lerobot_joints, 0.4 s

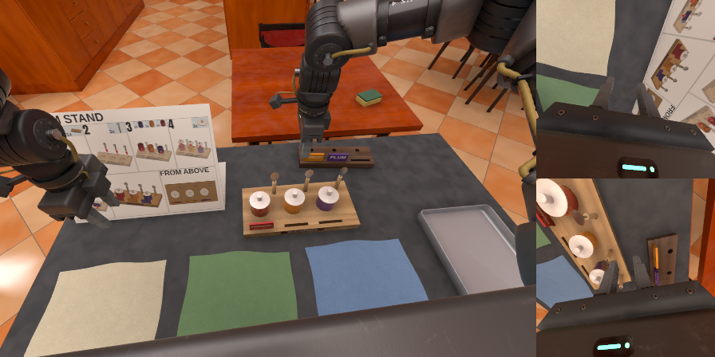R joints 113 18 -118 98 -67 19 85, 538 -159 155, -1 0 -100, 99 -12 -1, 26. L joints 122 46 -117 137 -72 12 -94, 389 297 171, 0 0 -100, 100 -3 0, 40. Torso joints 656. Base. Head -7 53. Camera 124 -9 584, 60 -7 -80, -12 -99 0
{"right_j1.pos": 113.2, "right_j2.pos": 18.1, "right_j3.pos": -118.0, "right_j4.pos": 98.1, "right_j5.pos": -66.7, "right_j6.pos": 19.3, "right_j7.pos": 85.2, "right_grip.pos": 24, "left_j1.pos": 121.7, "left_j2.pos": 46.5, "left_j3.pos": -116.9, "left_j4.pos": 137.1, "left_j5.pos": -72.2, "left_j6.pos": 12.1, "left_j7.pos": -94.2, "left_grip.pos": 36, "t1.pos": 656.4, "forward.pos": 0.0, "left.pos": 0.0, "turn_left.pos": 0.0, "pan.pos": -6.9, "tilt.pos": 52.7}

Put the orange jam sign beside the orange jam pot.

{"right_j1.pos": 108.2, "right_j2.pos": 19.0, "right_j3.pos": -123.9, "right_j4.pos": 84.0, "right_j5.pos": -63.9, "right_j6.pos": 19.9, "right_j7.pos": 71.9, "right_grip.pos": 24, "left_j1.pos": 121.6, "left_j2.pos": 46.5, "left_j3.pos": -116.9, "left_j4.pos": 137.1, "left_j5.pos": -72.2, "left_j6.pos": 12.0, "left_j7.pos": -94.2, "left_grip.pos": 36, "t1.pos": 657.1, "forward.pos": 0.1, "left.pos": 0.0, "turn_left.pos": 0.0, "pan.pos": -7.0, "tilt.pos": 52.7}
